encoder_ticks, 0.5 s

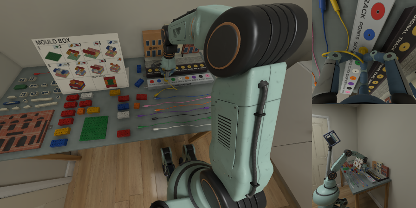R joints -8 24 84 -2 61 20, 525 76 59, -1 0 -100, 98 -19 -1, 1, tips 0 -11 132, 5 2 133, -8 4 132. Torso joints 139. Base. Camera 51 202 552, 49 -6 -87, -12 -99 0
1953,2323,3002,2025,2741,2274,1,0,-11,132,5,2,133,-8,4,132,139,0,0,2048

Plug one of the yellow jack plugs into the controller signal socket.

1952,2326,3002,2025,2737,2275,5,0,6,122,-12,-7,115,13,-7,115,139,0,0,2048
